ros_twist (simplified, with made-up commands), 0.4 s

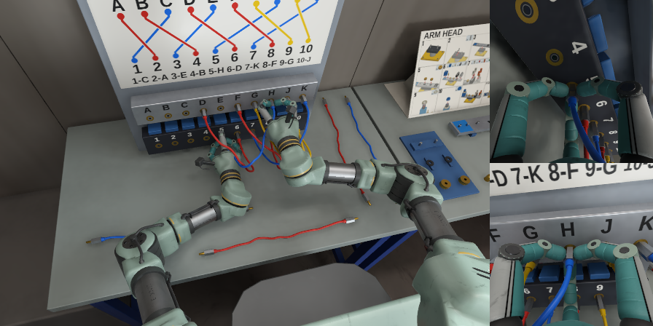R 698 -84 1045, 100 0 1, 0 -82 -58, 14, tips 0 -17 130, 12 5 131, -14 6 132. L 700 68 920, 100 -5 -6, 6 9 99, 13, tips 0 17 132, 11 -7 133, -12 -7 133. Base. Camera 74 168 1698, 55 -16 -82, -23 -97 3

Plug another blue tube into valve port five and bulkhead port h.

right_twist: {linear: {x: -0.027, y: -0.004, z: 0.004}, angular: {x: 0.00, y: 0.00, z: 0.00}}
right_gripper: {position: 0.042}
right_thumb: {thumb_x: 0.000, thumb_y: -0.025, thumb_z: 0.005}
right_index: {index_x: 0.028, index_y: 0.020, index_z: 0.004}
right_middle: {middle_x: -0.029, middle_y: 0.020, middle_z: 0.002}
left_twist: {linear: {x: -0.028, y: 0.007, z: -0.002}, angular: {x: 0.00, y: 0.00, z: 0.00}}
left_gripper: {position: 0.043}
left_thumb: {thumb_x: 0.000, thumb_y: 0.028, thumb_z: 0.004}
left_index: {index_x: 0.032, index_y: -0.019, index_z: -0.001}
left_middle: {middle_x: -0.031, middle_y: -0.018, middle_z: 0.001}
cmd_vel: {linear: {x: 0.000, y: 0.000}, angular: {z: 0.000}}
